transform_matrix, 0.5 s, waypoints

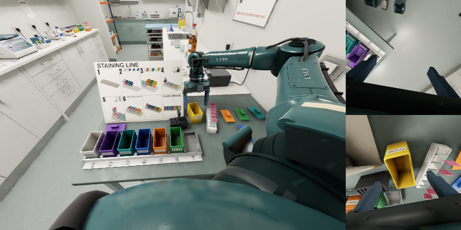R 404 -399 93, -28 11 -95, -36 -93 0, 97. L 345 233 282, 0 0 -100, 0 100 0, 110. Base. Head -34 45. Camera 97 -46 468, 59 -40 -70, -57 -82 0
right matrix: 0.888 -0.362 -0.284 0.404 -0.345 -0.932 0.111 -0.399 -0.304 0.000 -0.953 0.093; gripper: 0.097
left matrix: -1.000 -0.001 0.001 0.345 -0.001 1.000 0.000 0.233 -0.001 0.000 -1.000 0.282; gripper: 0.110
base: 0.000 0.000 0.000
head: -0.601 0.778

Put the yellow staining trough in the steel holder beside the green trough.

right matrix: 0.885 -0.370 -0.281 0.405 -0.353 -0.929 0.113 -0.400 -0.303 -0.001 -0.953 0.061; gripper: 0.066
left matrix: -1.000 -0.002 0.001 0.345 -0.002 1.000 0.000 0.233 -0.001 0.000 -1.000 0.282
